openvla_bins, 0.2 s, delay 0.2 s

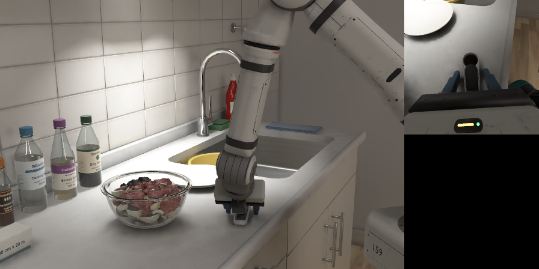R 98 181 1173, 12 52 84, 99 3 -16, 56. Camera 475, -1 -97 -24

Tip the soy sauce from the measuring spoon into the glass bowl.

128 128 128 128 128 128 69
